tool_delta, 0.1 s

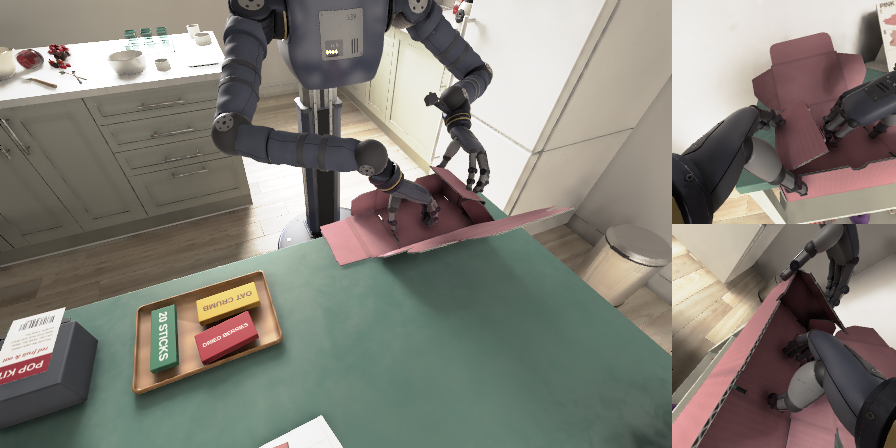R 180 542 564, 10 97 -20, 94 -2 35, 69, tips 13 6 123, 19 90 125, 4 89 125, -12 90 121, -28 91 108. L 299 481 653, -27 84 -46, -51 28 81, 96, tips 16 12 123, 23 -99 126, 4 -107 125, -12 -107 122, -28 -104 102. Base. Camera 1419, 0 70 72, 100 0 0

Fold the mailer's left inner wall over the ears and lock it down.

R504497515501502499499t503500500i502498500m500499500r500500500l500501500 L491501512491499495490t501496501i498504501m500501500l500500500 B500500500
